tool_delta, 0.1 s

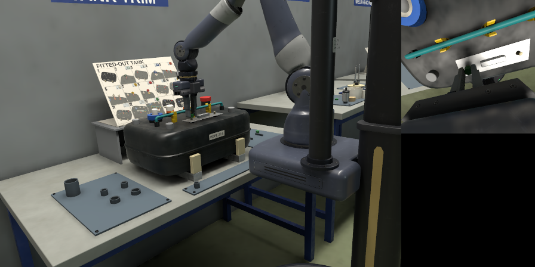R -51 226 1132, 0 100 0, 74 0 67, 17. Base. Camera 447, -2 26 96, 100 7 0

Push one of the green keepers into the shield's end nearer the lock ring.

R501500505500500500483 B500500500
